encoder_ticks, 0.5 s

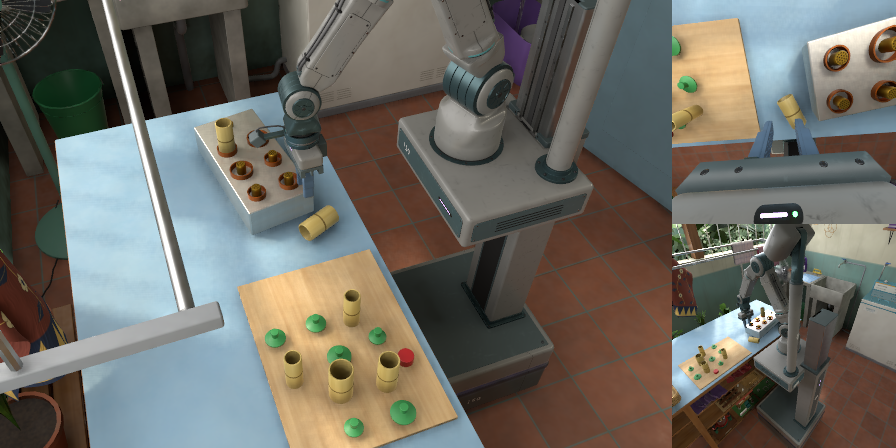R joints -17 20 -16 127 11 35 -7, 446 25 968, -1 1 -100, 0 -100 -1, 30. Torso joints 567. Base. Camera 712 947 1896, -23 -63 -74, -94 34 0
1850,2280,1865,3490,2174,2441,1966,30,567,0,0,2048

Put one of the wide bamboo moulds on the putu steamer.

2071,2353,2049,3654,2217,2147,1595,59,567,0,0,2048
